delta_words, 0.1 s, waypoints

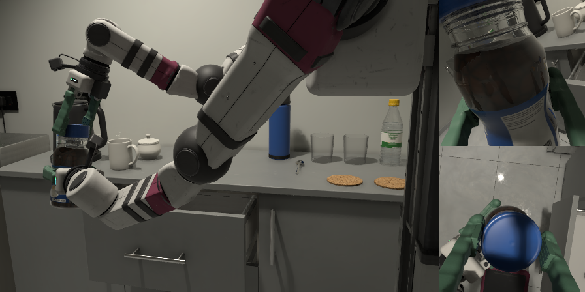R -320 138 853, -40 92 -2, 36 18 91, 64. L -332 238 840, -49 9 86, 86 18 48, 78. Camera 1157, -1 21 98, 100 2 0

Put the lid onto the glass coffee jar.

R right 1 down 4 near 1 tipaway 0 close 9 L right 1 up 2 near 1 tipaway 0 close 9
